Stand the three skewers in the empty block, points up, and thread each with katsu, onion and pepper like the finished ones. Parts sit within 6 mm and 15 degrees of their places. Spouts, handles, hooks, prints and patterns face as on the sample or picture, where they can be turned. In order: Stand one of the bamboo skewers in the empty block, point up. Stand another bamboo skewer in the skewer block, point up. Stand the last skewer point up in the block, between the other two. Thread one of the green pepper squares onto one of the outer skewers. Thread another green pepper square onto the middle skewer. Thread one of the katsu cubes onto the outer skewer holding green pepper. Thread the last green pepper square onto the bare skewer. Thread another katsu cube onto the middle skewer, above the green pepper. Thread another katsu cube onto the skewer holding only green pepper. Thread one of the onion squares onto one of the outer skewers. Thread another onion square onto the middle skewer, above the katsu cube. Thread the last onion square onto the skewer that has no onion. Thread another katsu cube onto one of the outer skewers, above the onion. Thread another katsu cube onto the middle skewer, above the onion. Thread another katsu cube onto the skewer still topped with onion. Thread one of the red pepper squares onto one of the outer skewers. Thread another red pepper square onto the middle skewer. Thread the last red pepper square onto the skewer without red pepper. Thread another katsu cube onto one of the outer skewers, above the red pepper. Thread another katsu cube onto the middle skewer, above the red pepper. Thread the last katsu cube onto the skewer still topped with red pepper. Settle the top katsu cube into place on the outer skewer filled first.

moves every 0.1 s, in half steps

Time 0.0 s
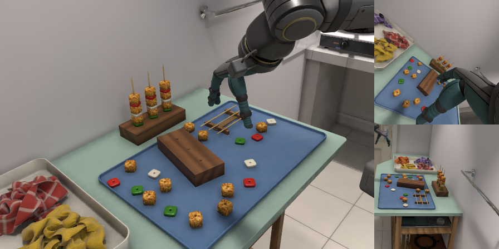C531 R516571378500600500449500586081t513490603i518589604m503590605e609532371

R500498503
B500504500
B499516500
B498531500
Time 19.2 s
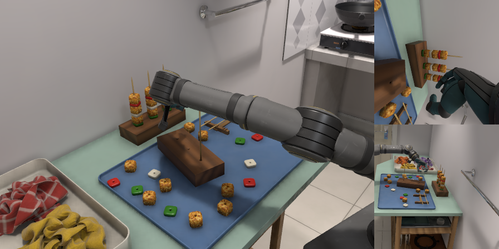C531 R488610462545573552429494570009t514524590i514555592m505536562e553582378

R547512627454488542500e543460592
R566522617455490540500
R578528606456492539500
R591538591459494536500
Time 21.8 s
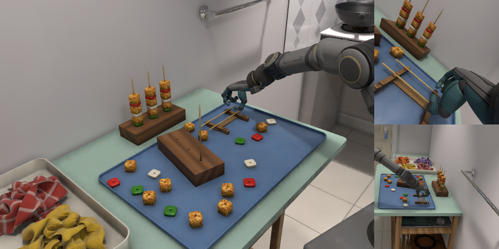C531 R531634497480598501429485569009t514524590i514555592m505536562e588566412

R507530495
R504530495502498501500
R504528498
R503520500
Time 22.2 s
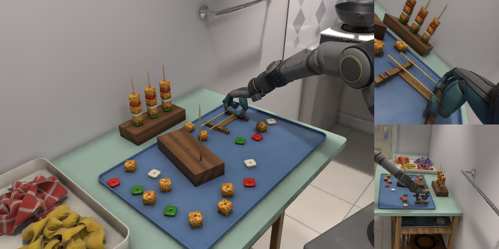C531 R532640496479598501428484568009t514524590i514555592m505536562e590566414

hold
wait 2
Rt500502500i500497499
Rt500505500i500494499
Ri501495500
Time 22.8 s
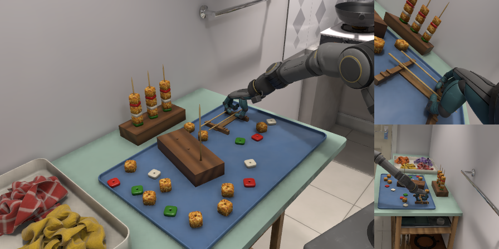C531 R532640496479598501428484568006t514526590i515552592m505536562e590567414

Ri500495500
Ri500495500
Rt500501500i501495500
Rt500502500i501495500
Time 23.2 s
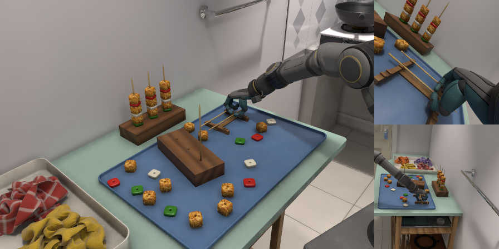C531 R532640496479598501428484568000t515529590i515546592m505536562e590567414

Rt500503500i501496499
Rt500504500
Rt500502500i500498500
Rt500501499i500498499
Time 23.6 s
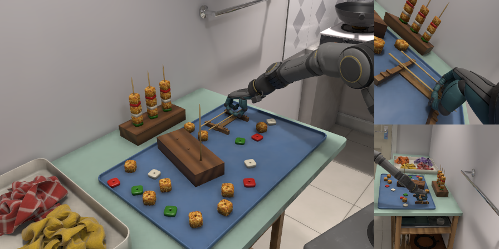C531 R532640496479598501428484568000t514531591i516543592m505536562e590567414

Rt500502498i500497498m500500498
Rt501503498i501496498m500500497
R502498501
R500494500m500500497
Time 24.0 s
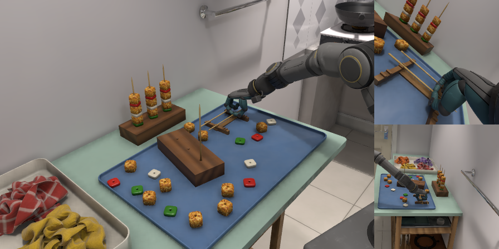C531 R532640496479598501428484568000t515531590i517543592m506536560e590567414

R500488500t500503499m500500497
R500482500
R502478501
R502480501e493496489
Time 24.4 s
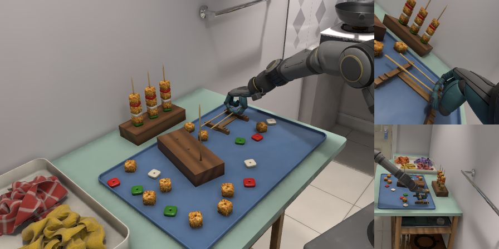C531 R532638496479598501428484568000t515531590i517542592m506536557e590566413

R500484500
R500490500
hold
hold
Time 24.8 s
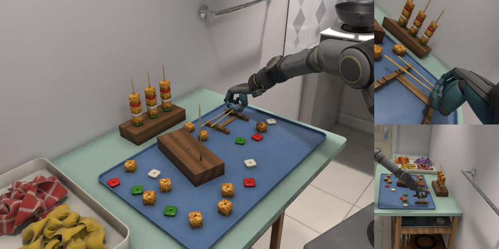C531 R532636496479598501428484568000t515531590i517542592m506536557e589565412

hold
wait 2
R488486495502500494500
R474470488505498488500
R453446478510496479500
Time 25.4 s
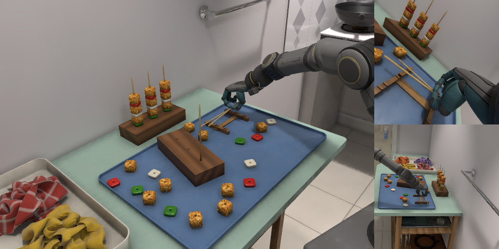C531 R529632495484599503427486567000t515531590i517542592m506536557e587565410

R440430472513494472500
R425416465519492466500
R422412459523492464500
R420410452527494465500
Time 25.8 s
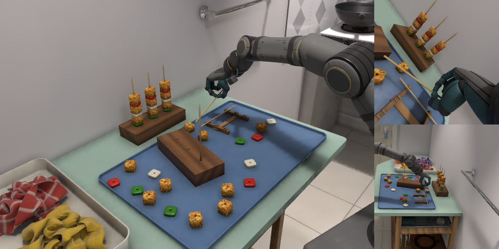C531 R516618489504599514422495562000t515531590i517542592m506536557e578565402

R422412446529496467500
R422414441531496466500
R426420436536496465500
R429426429541496467500
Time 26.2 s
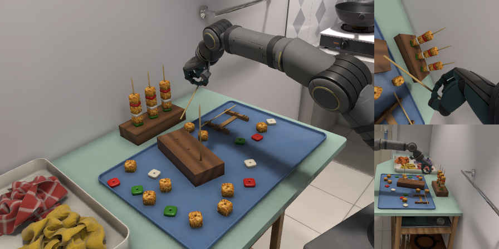C531 R503602479525591534420500560000t515531590i517543592m506536557e568568394

R435434426544496467500
R442444426549496468500
R451458431549496468500
R461474435550494469500
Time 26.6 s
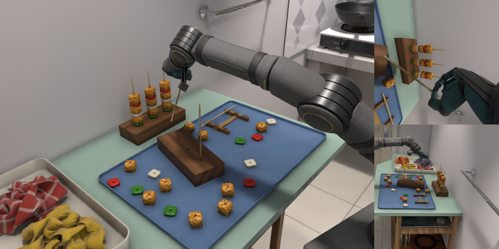C531 R492592466540570559418499557000t515531590i517543592m506536557e561572383

R469486441550494472500e474524420
R476502448552492473500
R482514456551492475500
R486526464549492476500
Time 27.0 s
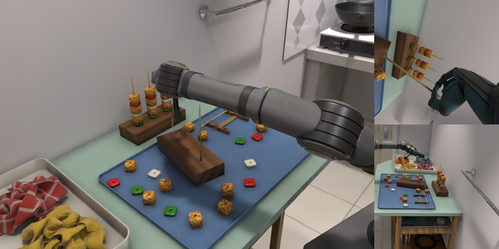C531 R488591458546544577415496553000t515531590i517543592m506536557e556576368

R491534471544492480500
R494534479536494483500
R498528487526496488500
hold
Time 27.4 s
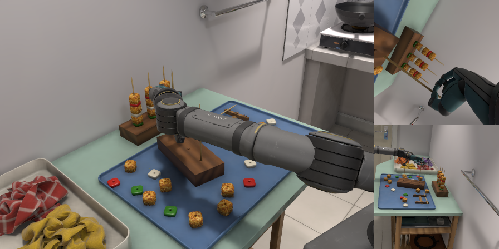C531 R486596454546517587412494548000t515531590i517543592m506536557e553585358

R501506498
R502500501
hold
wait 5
R503498503
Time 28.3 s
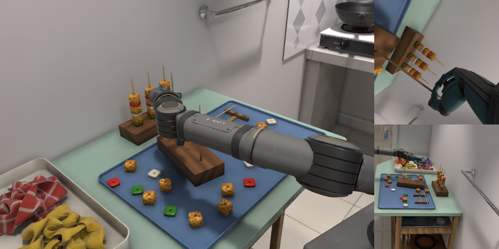C531 R486597454547516587412494548000t515531590i517543592m506536557e553586357

hold
hold
hold
R502504501503500500500
R503508503
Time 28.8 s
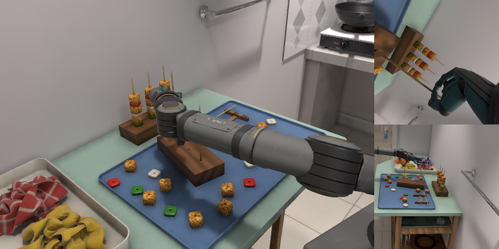C531 R487597454547516587412494548000t515531590i517543592m506536557e553586357

R503514503
R503516503
R502516501t502503499i500497498m500501499
R502516501
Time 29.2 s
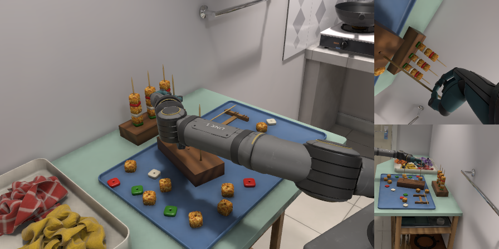C531 R487599454547515587412493548000t515531590i517543592m506537557e552588356

R502516501
R502518501
R502520501
R502522501
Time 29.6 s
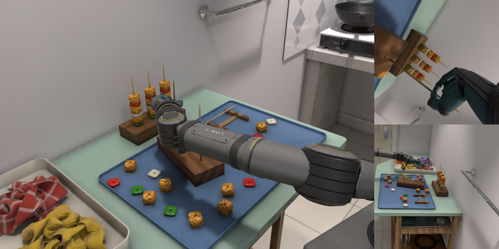C531 R487602454547515587412493548000t516531591i517543592m506537556e552589355

R502524501
R500524503
R500522503
R500518503
